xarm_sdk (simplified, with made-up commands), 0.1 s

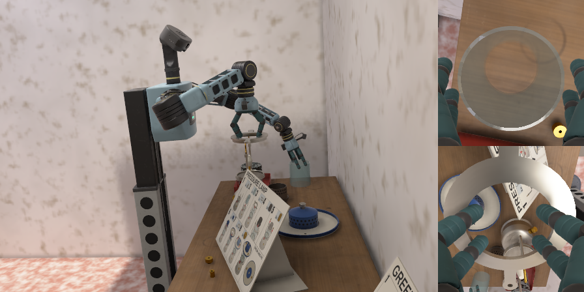R 355 -341 1151, 0 0 -100, -100 9 0, 51, tips 19 -35 131, 19 32 131, -19 31 131, -19 -33 131. L 608 287 861, 34 3 -94, 9 -100 0, 112, tips 18 66 131, 19 -66 131, -19 -67 131, -19 66 131. Base. Camera 342 -1699 1414, -7 97 -21, 99 5 -9
right.set_servo_cartesian([355.2, -341.5, 1150.6, 179.7, 0.2, -95.2])
right.set_gripper_position(385)
right.move_thumb(18.8, -34.6, 131.1)
right.move_index(18.6, 32.2, 130.5)
right.move_middle(-18.6, 31.0, 130.6)
right.move_ring(-18.6, -33.4, 131.0)
left.set_servo_cartesian([608.1, 286.9, 861.0, -179.9, -19.9, 5.2])
left.set_gripper_position(850)
left.move_thumb(18.4, 66.0, 130.9)
left.move_index(18.6, -65.7, 131.4)
left.move_middle(-18.6, -66.6, 131.4)
left.move_ring(-18.6, 66.2, 130.6)
base.move(0.0, 0.0, 0.0)

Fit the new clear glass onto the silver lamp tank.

right.set_servo_cartesian([355.1, -341.5, 1150.8, 179.7, 0.2, -95.2])
right.set_gripper_position(848)
right.move_thumb(22.8, -69.6, 125.1)
right.move_index(18.6, 80.3, 119.5)
right.move_middle(-18.6, 79.4, 119.9)
right.move_ring(-18.6, -79.5, 120.4)
left.set_servo_cartesian([608.3, 286.7, 844.3, -179.9, -20.1, 5.2])
left.move_thumb(18.4, 66.2, 130.8)
left.move_index(18.6, -65.5, 131.9)
left.move_middle(-18.6, -66.5, 131.5)
left.move_ring(-18.6, 66.3, 130.6)
base.move(0.1, 0.0, 0.0)
